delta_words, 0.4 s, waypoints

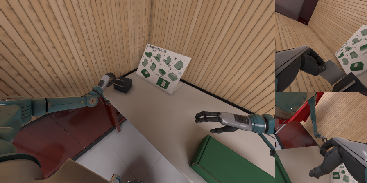R 301 415 215, -44 86 24, -81 -50 31, 80, tips 15 -1 124, 21 94 125, 4 94 125. L -162 420 567, 40 42 81, -18 91 -38, 0, tips 15 -41 123, 21 -51 125, 5 -52 125. Base. Head 22 44. Camera 1364, 0 69 72, 100 0 0

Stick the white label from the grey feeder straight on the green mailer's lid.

R right 0 close 1t500500500i500500500m500499500 L up 6 near 1 tipaway 0t501491497i499508497m500503498 B500500500 E499500
